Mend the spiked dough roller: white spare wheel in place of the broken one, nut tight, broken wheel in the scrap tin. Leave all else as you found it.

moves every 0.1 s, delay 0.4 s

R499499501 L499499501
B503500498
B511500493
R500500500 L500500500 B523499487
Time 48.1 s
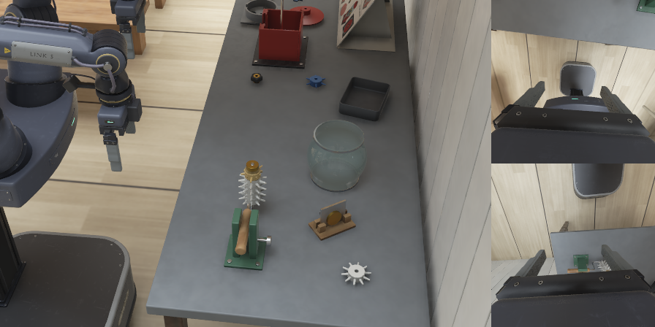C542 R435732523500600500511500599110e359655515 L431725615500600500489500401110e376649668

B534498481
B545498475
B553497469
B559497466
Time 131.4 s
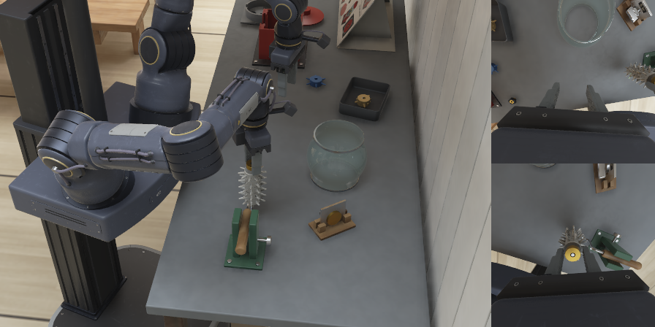C542 R501774557500600500550500414037e474703485 L523757611500600500458500409052e467651640

hold
R499499500500502500477
R499499500500504500500e500503497
R499500500500506499500
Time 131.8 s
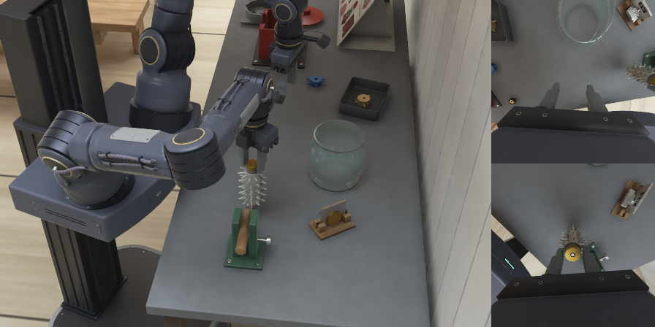C542 R501774557500600500580500440037e474704484 L523757611500600500458500409052e467651640

R498500500500511500500
R498499500500527500500
R499499499500544500500e497491501
R499499499500552500500
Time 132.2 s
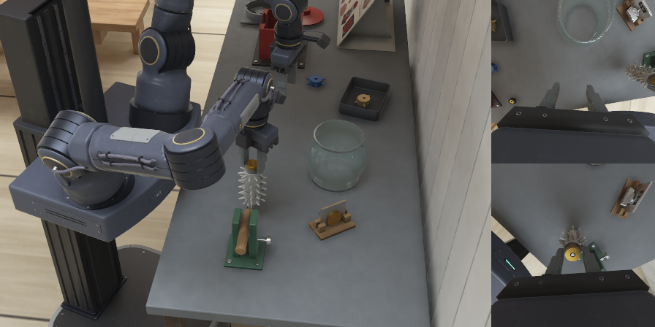C542 R501774557500600500578500437037e474705484 L524757611500600500458500409052e467651640

R499499499500554500500
R499499500500553500500e497488503
R499499500500554500500
R499499500500554500500
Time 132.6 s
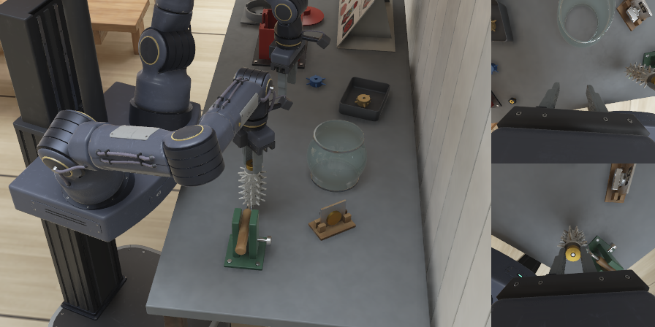C542 R501774557500600500549500413027e474702485 L523757611500600500458500409052e467651640

R499500500500553500500e496487505
R499500500500553500500
R499500500500554500500e496488506
R499500500500554500500
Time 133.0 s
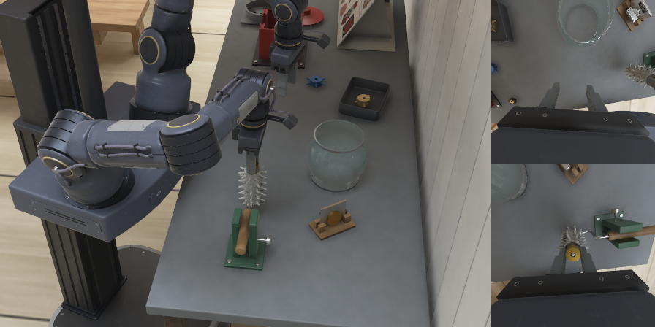C542 R501774557500600500461500408027e472695487 L524757611500600500458500409052e467650640

R499500500500553500500
R499500500500554500500e496487509
R499500500500554500500
R499500500500554500500
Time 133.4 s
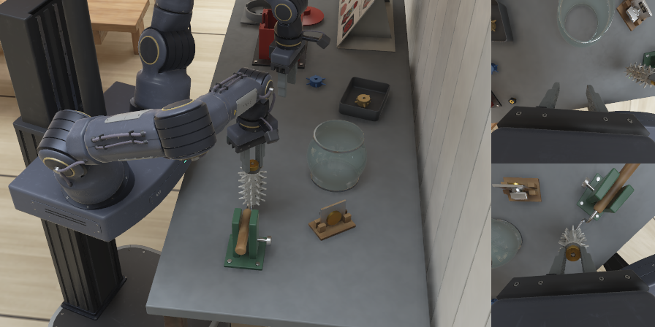C542 R501774557500600500407500463027e470689490 L523757611500600500458500409052e467651640

R499500500500553500500e495487510
R499500500500554500500
R499500500500553500500
R499500500500553500500e495488511
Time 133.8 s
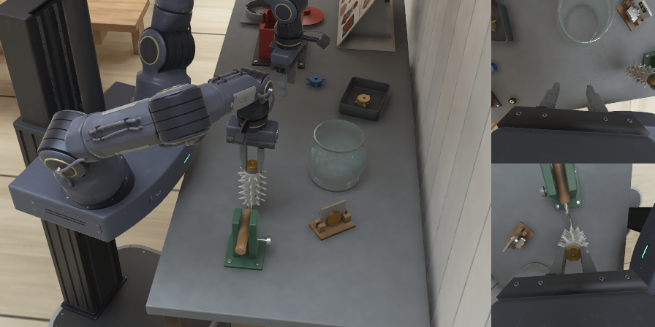C542 R501774557500600500409500541027e468682494 L523757611500600500458500409052e467651640

R499500500500554500500
R499500500500553500500
R499500500500554500500
R499500500500554500500e495490512
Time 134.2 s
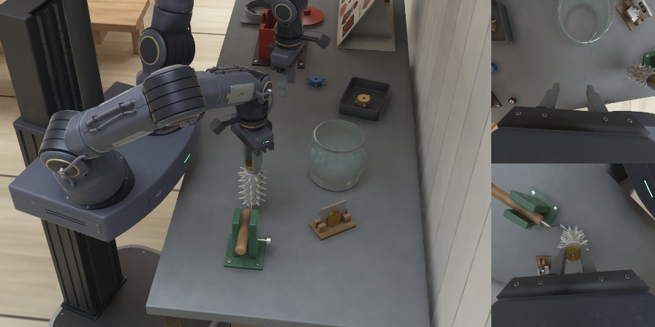C542 R501774557500600500456500590027e466678498 L523757611500600500458500409052e467651640

R499500499500553500500
R499500499500554500500
R499500499500553500500
R499500499500554500500
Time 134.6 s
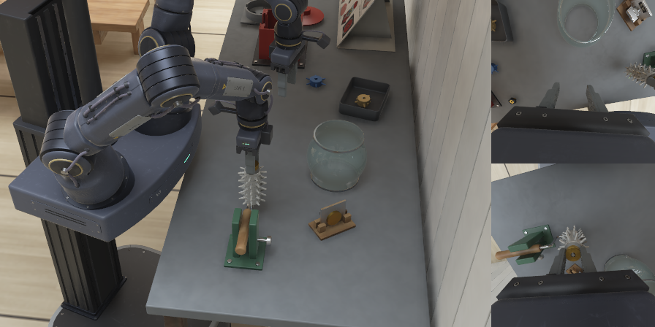C542 R501774557500600500543500590027e462671505 L523757611500600500458500409052e467651640

R499500499500550500500e495493513
R499500499500532500500
hold
R499500499500502500500
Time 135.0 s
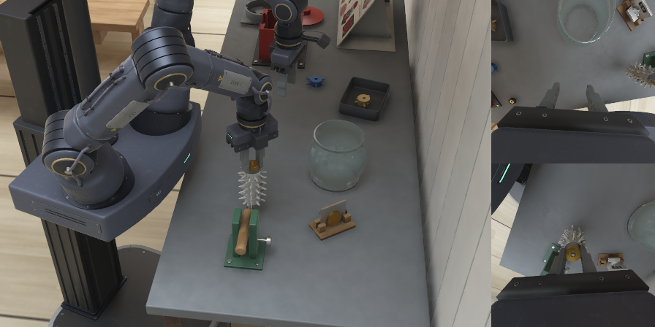C542 R501774557500600500591500541027e460667510 L523757611500600500458500409052e467651640

hold
hold
R499500499500497500510
R499500499500492500500
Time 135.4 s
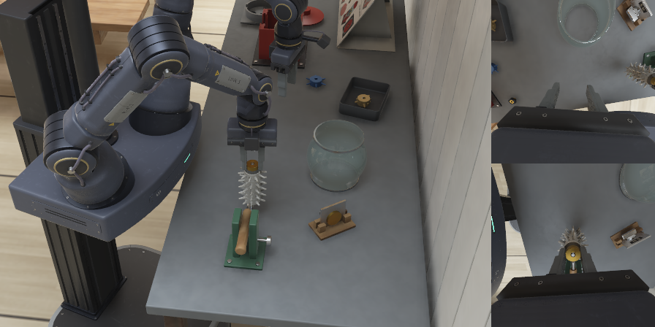C542 R501774557500600500600500494027e459665514 L524757611500600500458500409052e467651640

R499500499500474500500
R499500499500456500500
R499500499500448500500e508511482
R499499501500446500500
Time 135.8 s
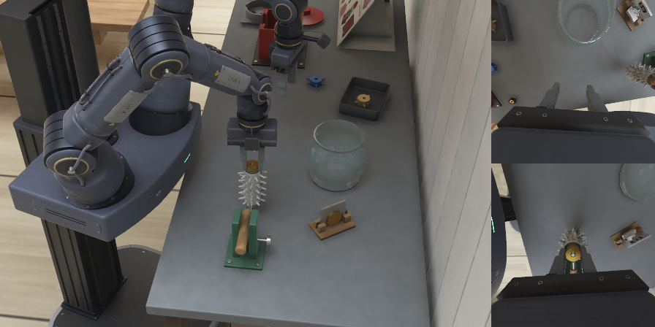C542 R501774557500600500600500497027e459665514 L524757611500600500458500409052e467651640

R499499500500446500500
R499499500500446500500
R498500500500446500500e507514484
R499500500500447500500
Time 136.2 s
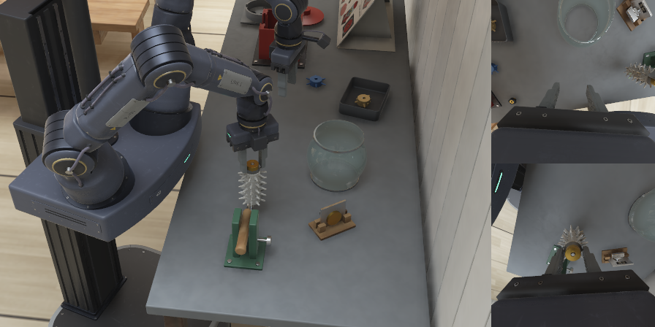C542 R501775557500600500582500557037e462669507 L524757611500600499458500409052e467650640

R499500500500445500500
R499499500500446500500
R499499500500445500500e507516486
R499500500500445500500
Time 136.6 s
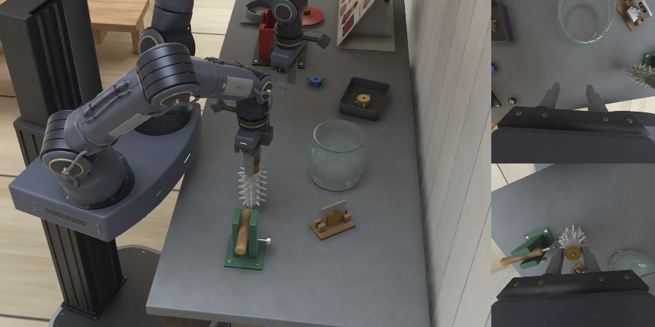C542 R501774557500600500515500599037e464675501 L523757611500600500458500409052e467651640

R499500499500447500500
R499500499500446500500e507515489
R499499500500446500500
R499500500500445500500e506516490
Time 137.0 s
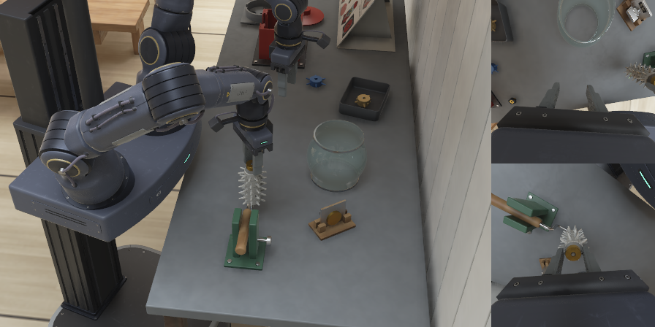C542 R501774557500600500439500580037e467681496 L523757611500600500458500409052e467651640

R499500500500446500500
R498499500500445500500e505516491
R499499500500446499500
R499500500500446499500
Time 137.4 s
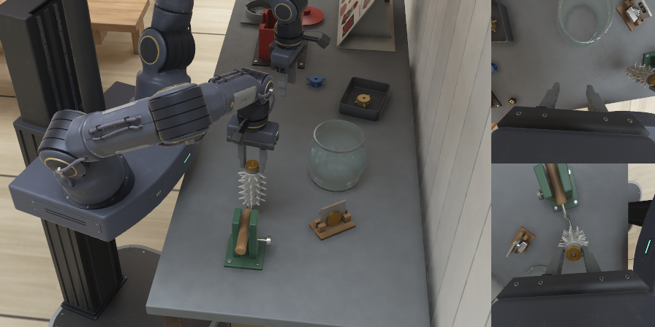C542 R501774557500600500401500512037e469687491 L524757611500600499458500409052e467650640

R499500500500445500500e505516493
R499499500500446500500
R499500500500446500500
R498500500500446500500e504515495
